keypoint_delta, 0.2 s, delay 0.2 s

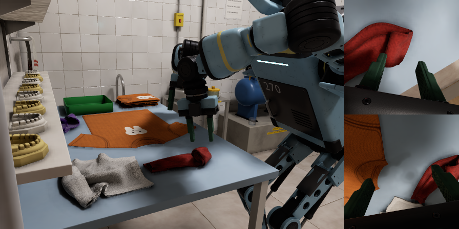R 44 242 891, -13 97 -21, 86 0 -51, 90. L 98 284 733, 17 98 -6, 93 -18 -33, 47. Base. Camera 1129, 1 28 96, 100 -3 0

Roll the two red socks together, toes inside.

R500500499501499501501500501 L545514482449519516443486531
